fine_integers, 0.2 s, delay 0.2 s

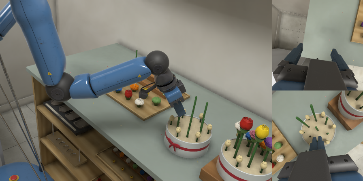R 445 -544 154, 43 -25 -87, -51 -86 0, 6. L 400 238 194, 41 3 -91, -2 -100 -4, 94. Base. Camera -297 -1005 739, 63 58 -52, 71 -70 8
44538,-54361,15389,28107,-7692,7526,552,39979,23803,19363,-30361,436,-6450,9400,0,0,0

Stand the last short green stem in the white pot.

44631,-54447,13939,28112,-7695,7529,0,39974,23803,19366,-30362,434,-6452,9400,-15,-19,-1
